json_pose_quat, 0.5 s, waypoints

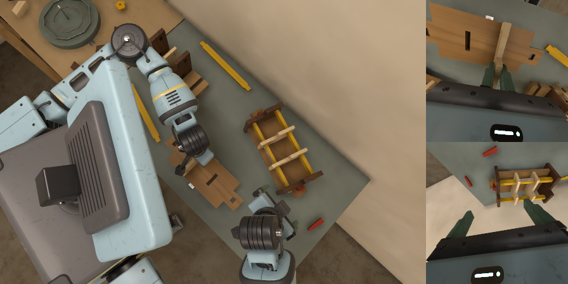R 448 -299 302, 49 -1 -87, -1 100 -2, 110. L 363 -22 140, 0 0 -100, -17 99 0, 14. Base. Camera 289 -210 1137, 14 19 -97, 81 -59 0
{"right": {"position": [0.448, -0.299, 0.302], "rotation": [0.255, -0.007, 0.967, -0.006], "gripper": 0.110}, "left": {"position": [0.363, -0.022, 0.140], "rotation": [0.000, -0.085, 0.996, 0.000], "gripper": 0.014}, "base": [0.000, 0.000, 0.000]}

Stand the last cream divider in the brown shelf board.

{"right": {"rotation": [0.253, -0.006, 0.967, -0.003]}, "left": {"position": [0.363, -0.022, 0.155], "rotation": [-0.001, -0.082, 0.997, -0.001], "gripper": 0.032}, "base": [-0.001, 0.000, 0.000]}
